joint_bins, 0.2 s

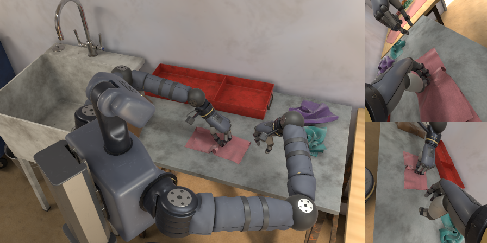R joints 77 38 -72 88 100 -70 -37, 557 -98 100, 0 -1 -100, 14 99 -1, 19, tips 15 23 124, 15 71 125, 6 43 74, -9 40 66, -21 39 60. L joints 78 45 -92 104 82 -45 -5, 513 83 15, 1 0 -100, -43 90 -1, 0, tips 17 -45 122, 24 -58 124, 5 -54 123, -10 -43 56, -22 -42 51. Torso joints 607. Base. Camera -229 -694 1141, 43 59 -68, 77 -63 -6

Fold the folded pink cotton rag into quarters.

128 128 128 128 128 128 128 51 128 128 128 128 128 128 128 128 128 128 128 128 128 128 128 129 129 128 129 128 127 128 0 128 128 128 128 128 128 128 128 128 128 128 128 128 128 128 128 128 128 128
